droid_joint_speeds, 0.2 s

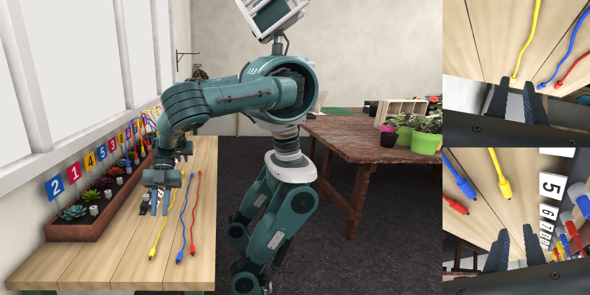R joints 84 5 -116 88 83 -102 -2, 395 -105 66, -1 -63 -78, 100 -3 0, 21. L joints 88 39 -122 106 66 -96 -17, 405 305 66, 1 63 -78, -100 2 0, 21. Torso joints 429. Base. Camera 239 886 466, -2 -94 -33, -100 1 1

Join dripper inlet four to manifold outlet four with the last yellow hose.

[0.00, 0.01, 0.00, 0.00, 0.00, 0.01, -0.01, 0.81, 0.00, -0.01, 0.00, -0.01, 0.01, -0.01, 0.00, 0.81, 0.000, -0.002, 0.138, 0.00]
